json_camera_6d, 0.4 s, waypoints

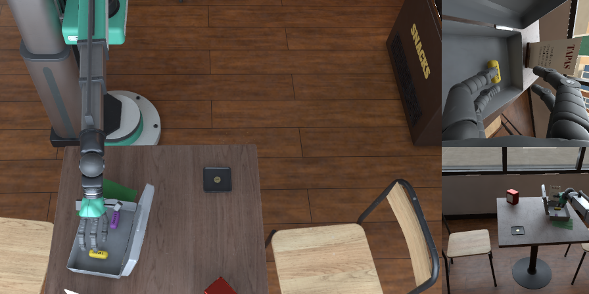R -389 294 1578, -2 98 20, -10 20 -97, 60, tips 19 -38 146, 18 38 146, -18 38 146, -18 -38 146. Camera 1612, 4 -52 -85
{"arm": {"position": [-0.389, 0.294, 1.578], "rotation": [0.994, 0.043, -0.097, -0.104, 0.200, -0.974], "gripper": 0.060, "thumb": [0.019, -0.038, 0.146], "index": [0.018, 0.038, 0.146], "middle": [-0.018, 0.038, 0.146], "ring": [-0.018, -0.038, 0.146]}}

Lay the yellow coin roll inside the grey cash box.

{"arm": {"position": [-0.386, 0.264, 1.519], "rotation": [0.994, -0.026, -0.105, -0.108, -0.120, -0.987], "gripper": 0.060, "thumb": [0.019, -0.038, 0.146], "index": [0.018, 0.038, 0.146], "middle": [-0.018, 0.038, 0.146], "ring": [-0.018, -0.038, 0.146]}}
